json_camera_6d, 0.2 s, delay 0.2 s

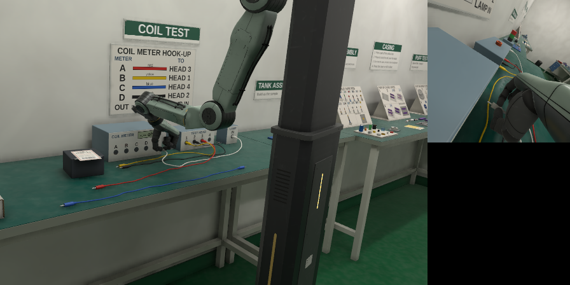R -218 40 1704, -16 93 32, 75 -10 65, 0, tips 24 43 128, 26 66 130, 8 54 76, -14 51 68. Base. Camera 510, 8 -97 -25
{"arm": {"position": [-0.218, 0.040, 1.704], "rotation": [-0.644, -0.344, 0.683, 0.749, -0.103, 0.654], "gripper": 0.000, "thumb": [0.024, 0.043, 0.128], "index": [0.026, 0.066, 0.130], "middle": [0.008, 0.054, 0.076], "ring": [-0.014, 0.051, 0.068]}, "base": [0.000, 0.000, 0.000]}

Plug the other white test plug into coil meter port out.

{"arm": {"position": [-0.219, 0.040, 1.705], "rotation": [-0.648, -0.345, 0.679, 0.746, -0.103, 0.658], "gripper": 0.000, "thumb": [0.027, 0.058, 0.120], "index": [0.028, 0.051, 0.122], "middle": [0.008, 0.054, 0.076], "ring": [-0.014, 0.051, 0.067]}, "base": [0.000, 0.000, 0.000]}
